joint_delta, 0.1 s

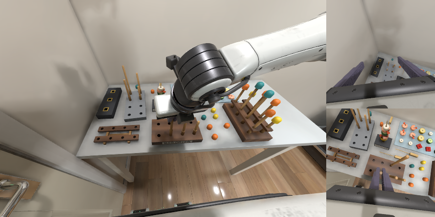R joints 113 29 -97 131 -97 83 -83, 387 -69 142, 41 4 -91, 10 -99 0, 9. L joints 142 0 -125 38 117 -94 50, 611 155 483, 52 24 -82, 42 -91 0, 128. Torso joints 352. Camera 149 -9 460, 67 -8 -74, -11 -99 0

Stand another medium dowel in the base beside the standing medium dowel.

R493500492506487497508491
